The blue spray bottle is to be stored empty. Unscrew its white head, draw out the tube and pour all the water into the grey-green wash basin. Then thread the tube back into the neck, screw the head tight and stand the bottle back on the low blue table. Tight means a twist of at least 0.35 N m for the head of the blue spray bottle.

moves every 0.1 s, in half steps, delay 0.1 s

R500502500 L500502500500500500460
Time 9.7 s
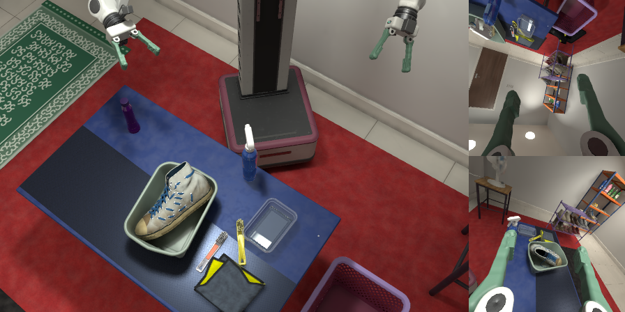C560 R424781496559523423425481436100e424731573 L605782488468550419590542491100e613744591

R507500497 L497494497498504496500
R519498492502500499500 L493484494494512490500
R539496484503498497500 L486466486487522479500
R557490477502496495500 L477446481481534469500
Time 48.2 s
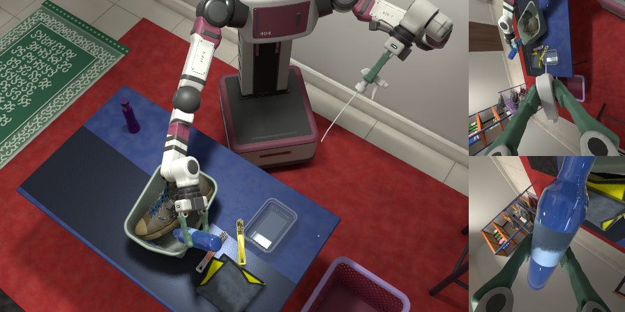C560 R464838373516541410579549537040e454814482 L586778473445571455533568566020e642788522

hold
hold
hold
hold
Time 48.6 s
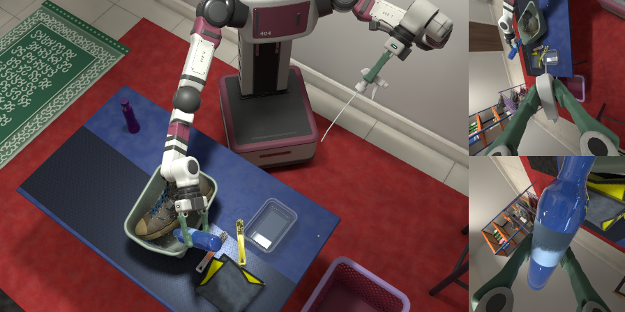C560 R464838373516541410579549537040e454814482 L586778473445571455533568566020e642788522

hold
hold
hold
hold
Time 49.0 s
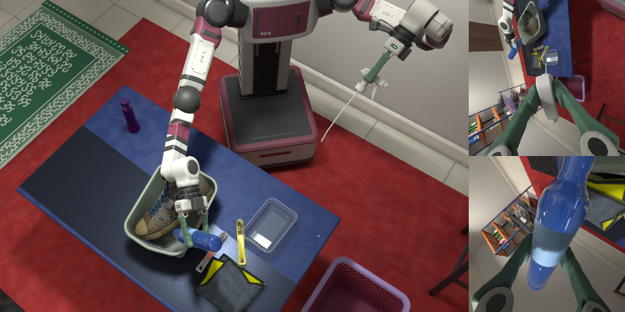C560 R464838373516541410579549537040e454814482 L586778473445571455533568566020e642788522

hold
hold
hold
hold
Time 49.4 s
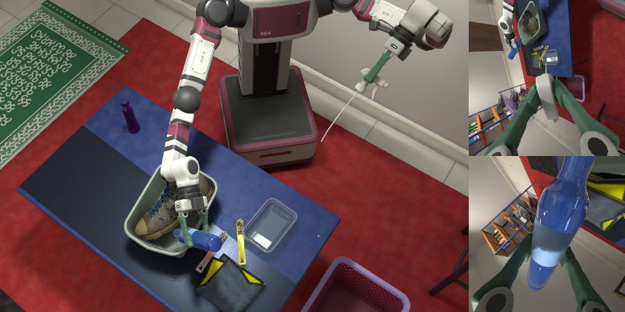C560 R464838373516541410579549537040e454814482 L586778473445571455533568566020e642788522

hold
hold
hold
hold
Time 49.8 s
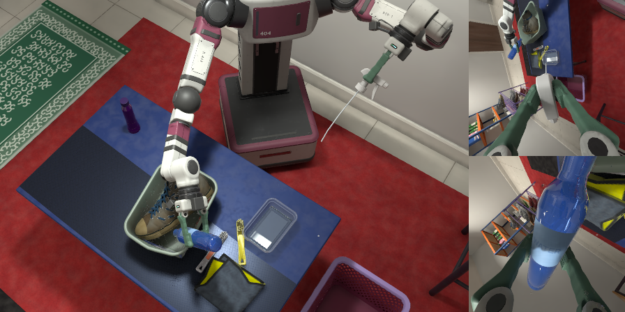C560 R464838373516541410579549537040e454814482 L586778473445571455533568566020e642788522

hold
R508508503499496509500
R519516510498490520500
R529524518494482537500
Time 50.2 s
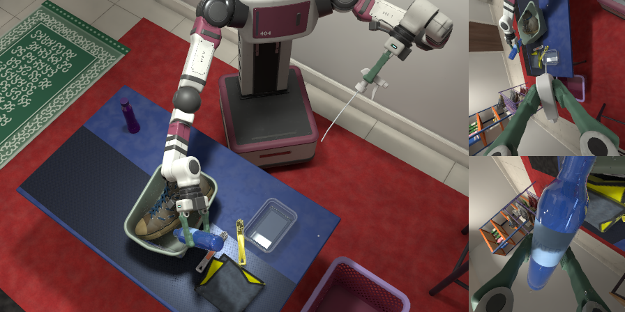C560 R466840374516541410574555539040e454815483 L586778473445571455533568566020e642788522

R538528525491476551500
R540528534489472563500
R537522539486466573500
R523512540487464574500
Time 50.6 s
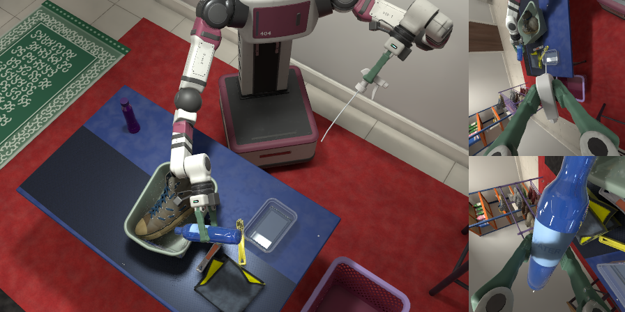C560 R475845381516541410530585544040e453824489 L586778473445571455533568566020e642788522

R508500540487464574500
R490490539486464577500
R479482534486464577500
R483476533484462573500
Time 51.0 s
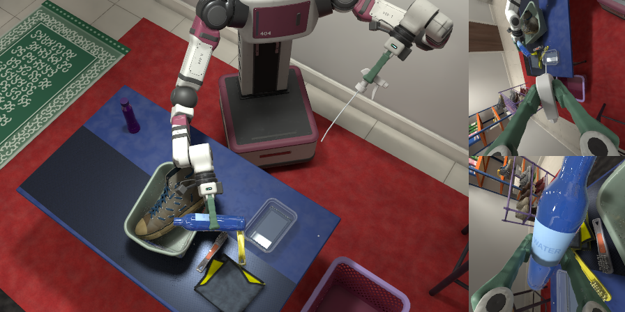C560 R474843390516541410466588534040e447828496 L586778473445571455533568566020e642788522

R494474533483462570500
R516478534479458565500
R541482537477454559500
R564486541473452554500 L500502500
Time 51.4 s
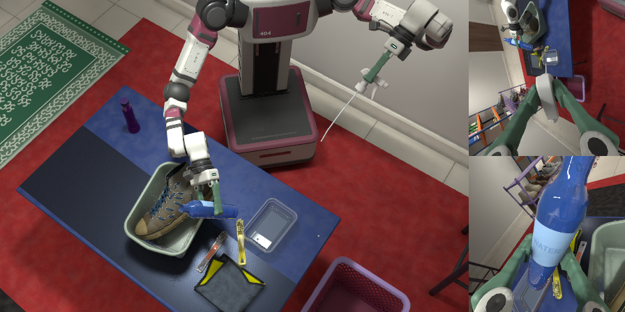C560 R477837398525537410421561503040e443830502 L586778473445571455533568566020e642788522

R583490544471450551500
R592490545473448550500
R592492545473448550500
R592492547473446550500
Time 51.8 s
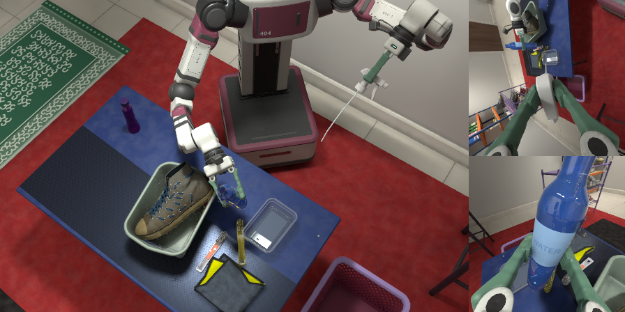C560 R496835407545532417411523461040e448836506 L586778473445571455533568566020e642788522

R592494547473446550500
R592502547473446550500
R592510547475448549500
R591520547475448549500
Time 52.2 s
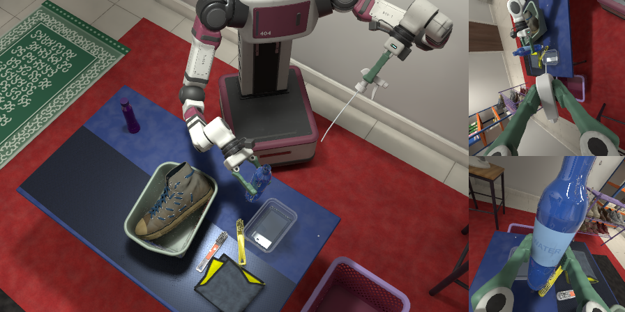C560 R516835418562537431433480429040e457839505 L586778473445571455533568566020e642788522

R588526546475448549500
R583530544476450547500
R572532540478456541500
R556526531484466530500
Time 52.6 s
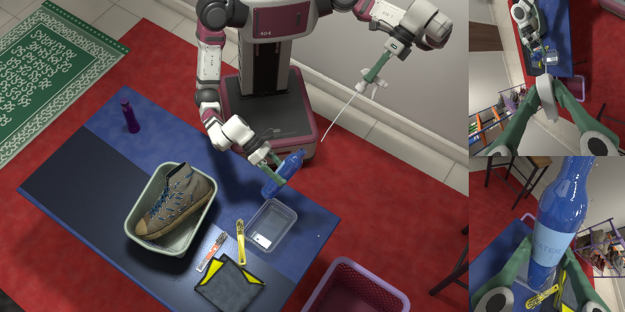C560 R534841428569549447474448419040e470841504 L586778473445571455533568566020e642788522

R539518521489476522500
R520510511495488513500
R509506505498496505500
hold
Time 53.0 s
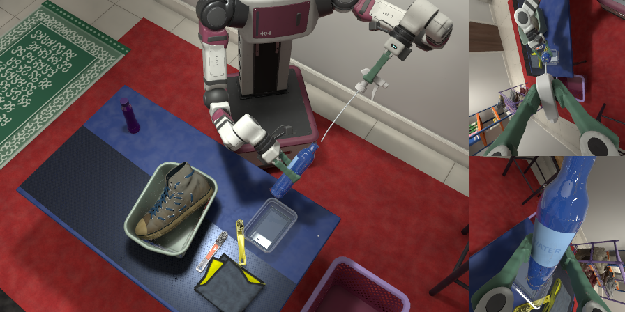C560 R540843431569554452489441420040e475841504 L586778473445571455533568566020e642788522

hold
hold
R500500500 L497504503
R503498501 L491508504
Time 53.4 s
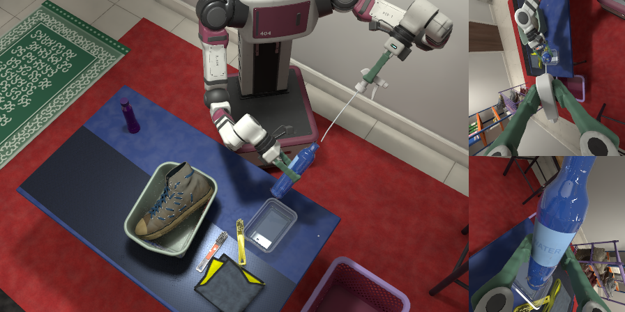C560 R540843431570554452489442419040e475841504 L586779473445571455533568566020e642788522

R503496503 L487514501
R506494504 L485518495
R509492505 L481526486
R510488509 L478534479
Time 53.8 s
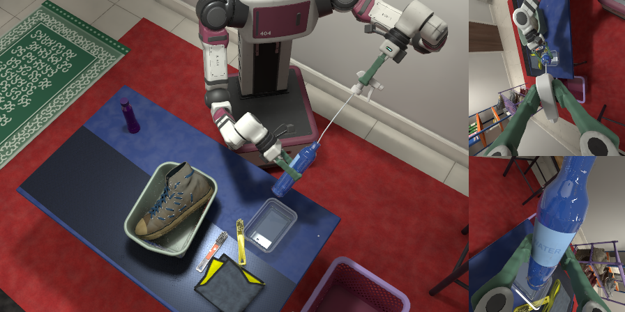C560 R541841432570553452489442420040e476841504 L583782472445571455533568566020e639792520

R513484512 L475542469
R517480515 L468550463
R519478516 L463554463
R519476516 L460554465
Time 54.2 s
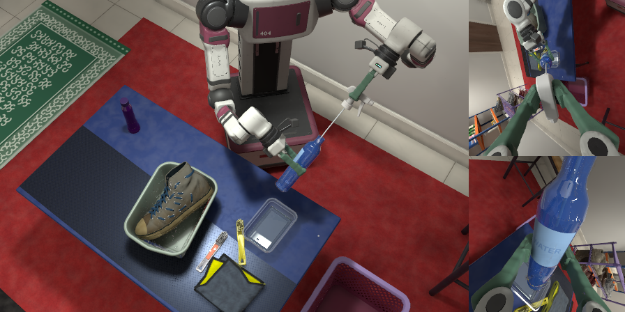C560 R545837435569553452489442420040e480841504 L576793464445571455533568566020e631803513

R516480513 L459552467
R510488509 L462548470
R504496505 L473536476
L481526484
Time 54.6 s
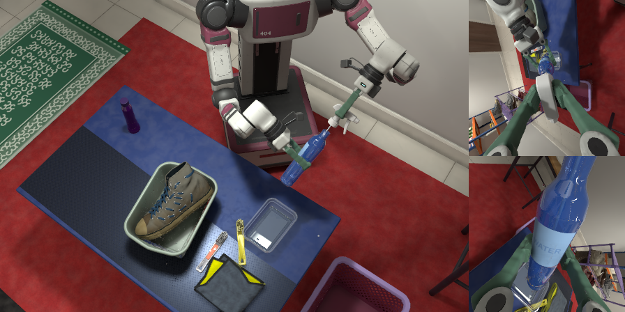C560 R547834437569554452489442420040e482840504 L567803458445571455533568566020e620813509

L485518489
L490516491
R500502500 L493514492
L493510494
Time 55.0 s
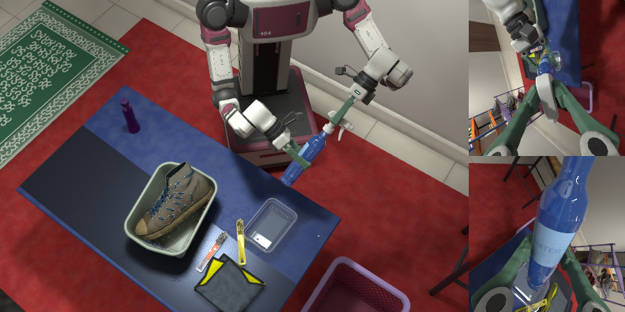C560 R547834436569554452489442419040e482840504 L565806456446571455533568566020e617816508

R503496503499498498500 L494508496
hold
hold
L501498502
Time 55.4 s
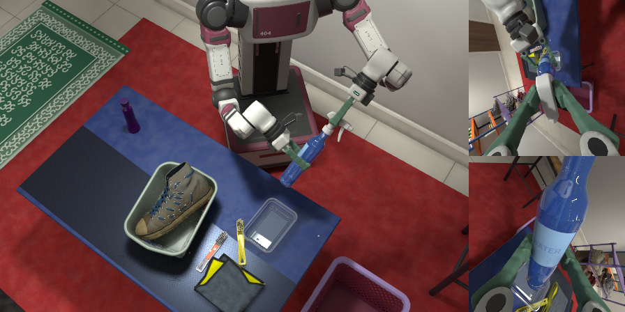C560 R547835436569554452489442419040e482840504 L565806455446571455533567566020e616816508

L505492507
L505498502
L503504497
L500502496
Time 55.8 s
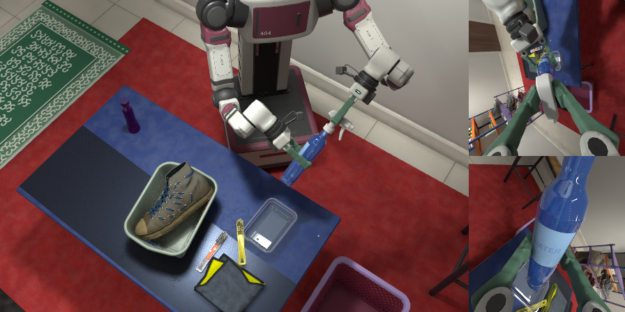C560 R547834437570554452490442419040e482840504 L566806456445571455533568566020e617815508

L497498497
L496498500
L494500502
L496502506
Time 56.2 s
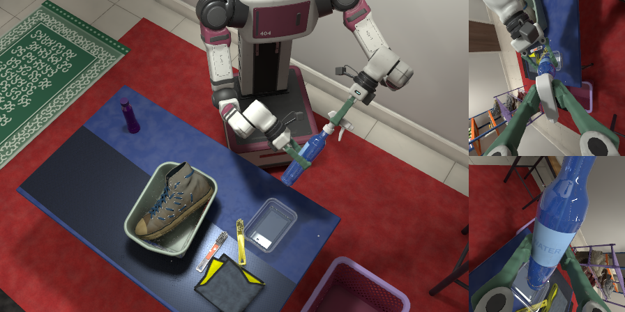C560 R547833437570553452489442419040e482840503 L565805455446571455533567566020e617815507

L499504507
L500504506
L503506503
L504506500
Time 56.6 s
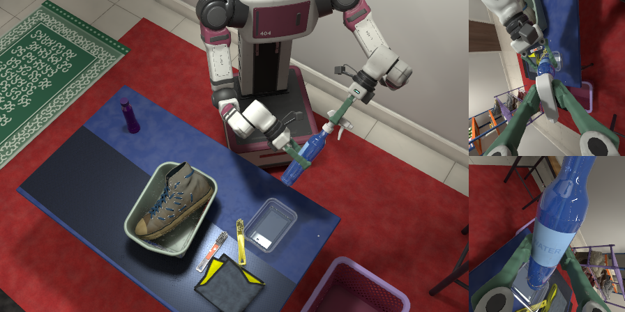C560 R547834437570553452490441420040e482840504 L565806456445571455533568566020e617816508

L506504498
L505502496
L502500495
L497500497
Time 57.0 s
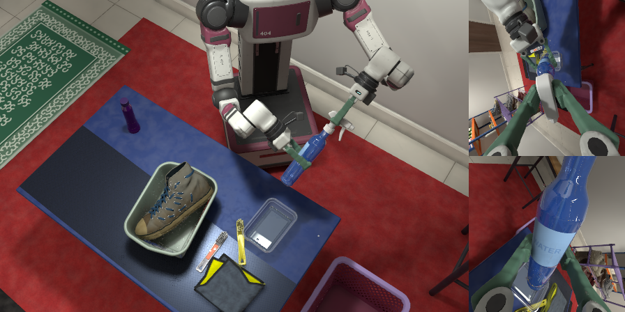C560 R547834437569554452490442419040e482840504 L566806456445571455533568566020e617815508

L493504499
L493506499
L493508499
hold
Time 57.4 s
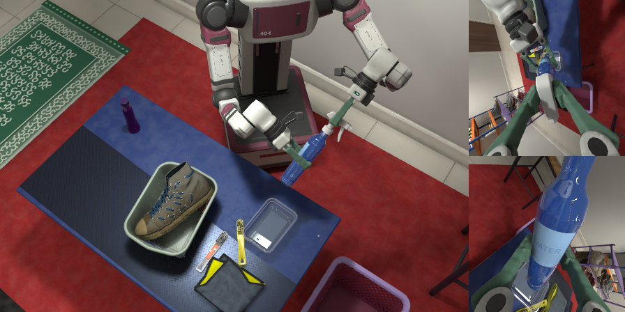C560 R547834437570553452490442419040e482840504 L564807455445571455533568566020e616816508

hold
L500502500
hold
L500502500497504499500
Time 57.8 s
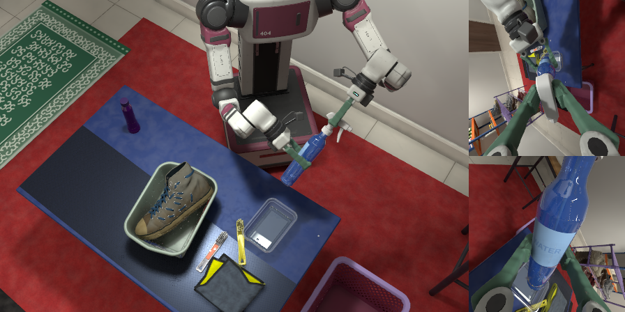C560 R547834437570553452490442419040e482840504 L564807455445571455533568566020e616816508

L500502500477530481500
L500502500454560462500
L498502501444574454500
L498502501442576452500
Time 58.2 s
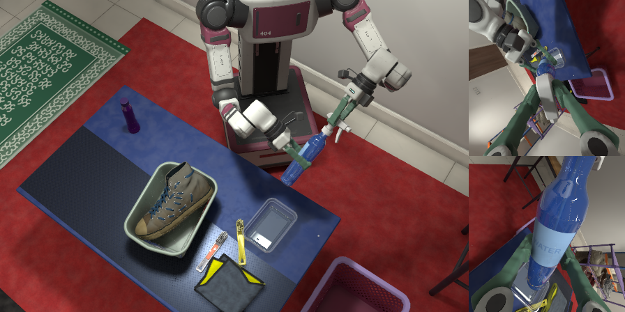C560 R547834437570554452489442419040e482840504 L564807455445570455567569526020e616816508

L498502501441578451500
L500504500441578451500
L500504500443578450500
L501502502443578450500
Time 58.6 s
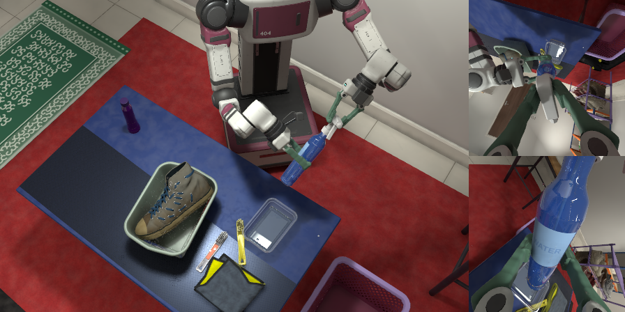C560 R547834437570554452489442419040e482840504 L564807455445570454582535454020e616817508

L501502502443576450500
L500504500443576450500
L500504500443576450500
L500502500441576451500
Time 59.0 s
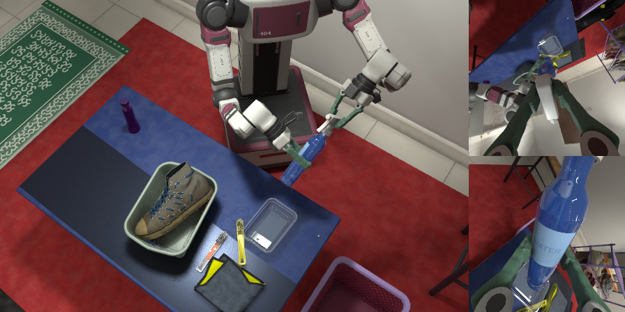C560 R547834437570553452489442419040e482840504 L564807455445570455544478413020e616817508

L500502500441578451500
L500502500440578449500
L501502502443576450500
L501502502443576450500
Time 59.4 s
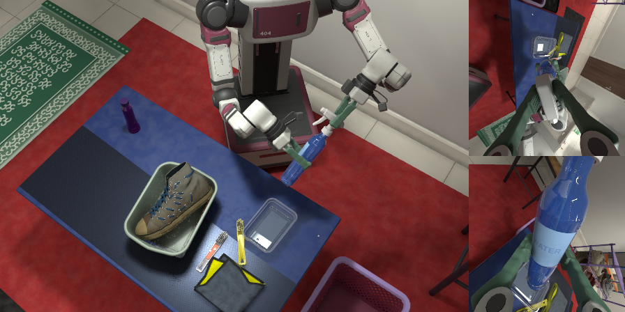C560 R547834437570554452489442419040e482840504 L564807455445570455477435428020e616817508

L501502502443576450500
R500502500498498501500 L500504500443576450500
L500504500442578448500
L500502500442578448500
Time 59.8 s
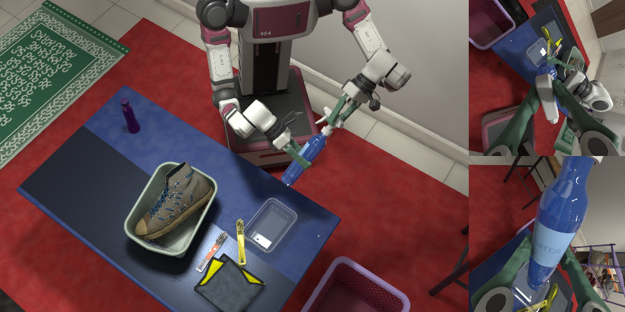C560 R547834437570553452489442419040e482840504 L564807455445570454425434490020e616817508

L501502502445576449500
L501502502445572451511
L501502502465548467500
L500502500488518487500
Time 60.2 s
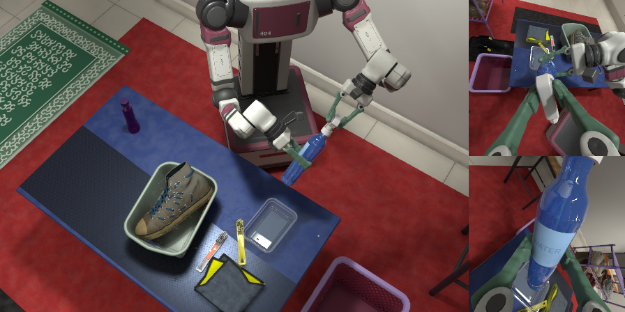C560 R547834437570553453489442419040e482840504 L564807455445570454419467549020e616817508

hold
L500502500501500497500
hold
L502498504502500499526
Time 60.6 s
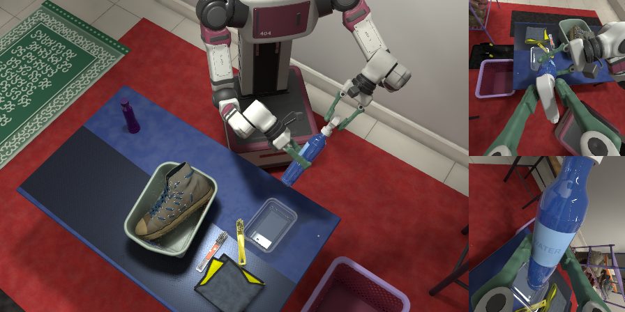C560 R547834437570553452490441420040e482840504 L564807455445570455419469550031e615817508

L518478517
L535458529503496501500
L529466523520472518500
L510490509543444536500
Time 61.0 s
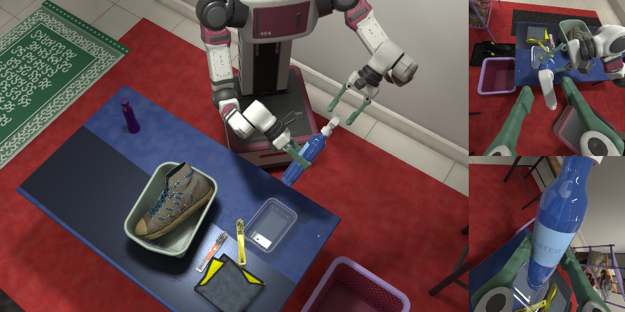C560 R547834437570553452490441420040e482840504 L569800459445571455417461540056e623811509

L500502500553432545500
L497502499556430546500
L500502500556428546500
L500502500556428546500
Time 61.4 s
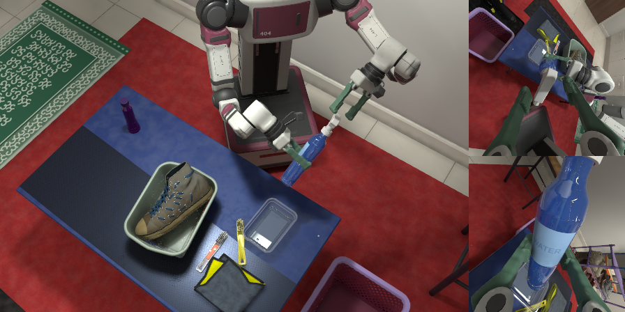C560 R547834437570553452490441420040e482840504 L569800459445570455433431474056e623811509

L500502500556428546500
L500502500556430546500
L500502500556430546500
L500502500556428546500
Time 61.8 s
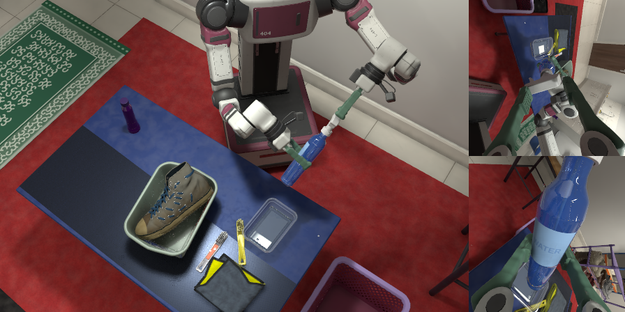C560 R547834437570553452490441420040e482840504 L569800459445570455487439422056e623811509

L500502500556428546500
L498502501556428546500
L500502500556428546500
L500502500556430546500
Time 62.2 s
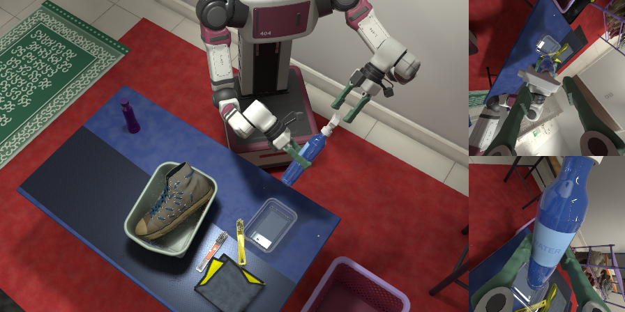C560 R547834437570553452490441420040e482840504 L569800459445570455549483414056e623811509

L500502500556430546500
L501502502557428546500
L501502502557428544500
L500502500555428545500
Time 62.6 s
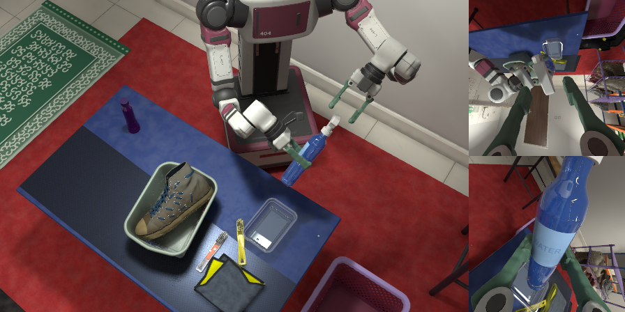C560 R547834437570553452490441420040e482840504 L569800459445571455582537457056e623810509

L498502501554428547500
L498502501556428546500
L500502500556430546500
L500502500556428546500
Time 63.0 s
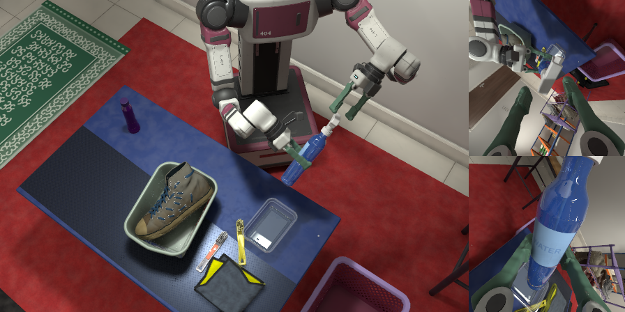C560 R547834437570553452490441420040e482840504 L569800459445570455568569524056e623811509

L500502500555428545500
L500502500555430545500
L500502500556430546500
L500502500556428546500
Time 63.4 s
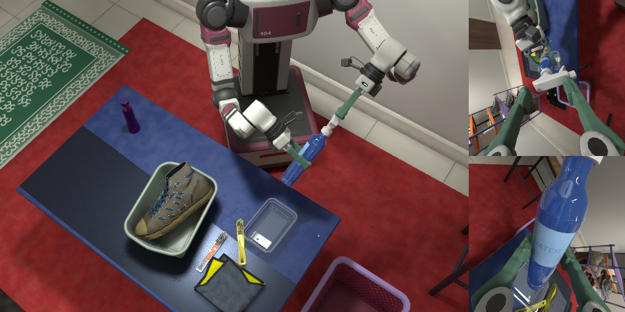C560 R547834437570553452490441420040e482840504 L569800459445570455515561578056e623811509

L500502500556428546500
L500502500556428546500
L500502500556430546500
L497504499554432543496
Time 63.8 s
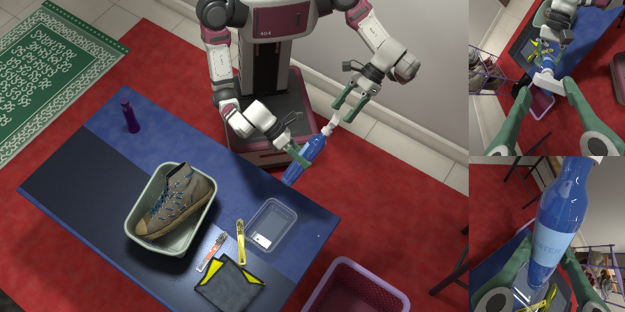C560 R547834437570553452490441420040e482840504 L569800459445570455453518586056e623811510

L481526486535456527500
L465546471513484510500
L471538477
hold
